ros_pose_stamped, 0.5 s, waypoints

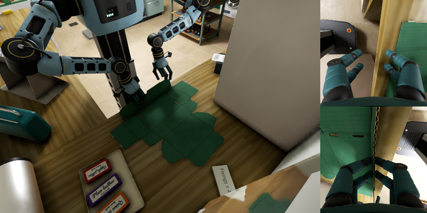R 367 -111 46, 22 20 -96, -97 -8 -24, 0, tips 19 -8 127, 19 5 127, -19 6 127, -19 -7 127. L 297 105 29, 23 2 -97, 97 8 23, 50, tips 19 33 131, 19 -33 131, -19 -33 131, -19 33 131. Base. Camera 902 -349 656, -54 36 -76, 62 78 -6
right_pose: {position: {x: 0.3672, y: -0.1113, z: 0.0462}, orientation: {x: -0.736, y: 0.660, z: -0.017, w: 0.149}}
right_gripper: {position: 0.0000}
right_thumb: {thumb_x: 0.0186, thumb_y: -0.0075, thumb_z: 0.1269}
right_index: {index_x: 0.0186, index_y: 0.0049, index_z: 0.1266}
right_middle: {middle_x: -0.0186, middle_y: 0.0055, middle_z: 0.1271}
right_ring: {ring_x: -0.0186, ring_y: -0.0068, ring_z: 0.1271}
left_pose: {position: {x: 0.2969, y: 0.1054, z: 0.0293}, orientation: {x: 0.672, y: 0.731, z: 0.086, w: 0.079}}
left_gripper: {position: 0.0497}
left_thumb: {thumb_x: 0.0186, thumb_y: 0.0329, thumb_z: 0.1309}
left_index: {index_x: 0.0186, index_y: -0.0329, index_z: 0.1308}
left_middle: {middle_x: -0.0186, middle_y: -0.0330, middle_z: 0.1307}
left_ring: {ring_x: -0.0186, ring_y: 0.0332, ring_z: 0.1307}
base: {forward: 0.0000, left: 0.0000, turn_left: 0.000}

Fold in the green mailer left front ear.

right_pose: {position: {x: 0.3676, y: -0.1113, z: 0.0423}, orientation: {x: -0.736, y: 0.660, z: -0.016, w: 0.146}}
right_thumb: {thumb_x: 0.0186, thumb_y: 0.0122, thumb_z: 0.1151}
right_index: {index_x: 0.0186, index_y: -0.0258, index_z: 0.1027}
right_middle: {middle_x: -0.0186, middle_y: -0.0262, middle_z: 0.1022}
right_ring: {ring_x: -0.0186, ring_y: 0.0259, ring_z: 0.1022}
left_pose: {position: {x: 0.3302, y: 0.1050, z: 0.0404}, orientation: {x: 0.672, y: 0.731, z: 0.085, w: 0.078}}
left_gripper: {position: 0.0418}
left_thumb: {thumb_x: 0.0186, thumb_y: 0.0289, thumb_z: 0.1309}
left_index: {index_x: 0.0186, index_y: -0.0259, index_z: 0.1308}
left_middle: {middle_x: -0.0186, middle_y: -0.0260, middle_z: 0.1307}
left_ring: {ring_x: -0.0186, ring_y: 0.0258, ring_z: 0.1306}
base: {forward: 0.0002, left: -0.0004, turn_left: -0.001}
